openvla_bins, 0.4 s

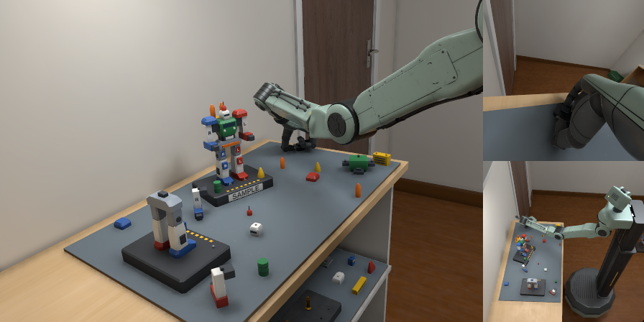R 201 -39 1359, 4 82 57, 96 -18 20, 21, tips 22 27 129, 23 82 131, 8 52 89, -13 49 80. Base. Camera 476, -8 -93 -36

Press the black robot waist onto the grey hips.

128 128 128 128 128 128 25 128 131 128 129 122 128 128 128 128 128 128 128 128 128 128
